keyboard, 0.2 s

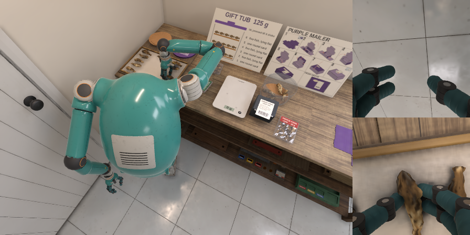R -77 890 847, 5 100 -4, -55 0 -83, 17, tips 0 -17 146, 12 15 147, -12 20 147. L -456 1338 222, 10 95 -31, 64 17 75, 39, tips 0 29 146, 12 -28 146, -12 -28 146. Base. Camera 1678, -2 86 51, 100 3 0

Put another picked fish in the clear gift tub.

R> x15 thumb 0 -1 -1 index 0 3 0 middle 0 3 0
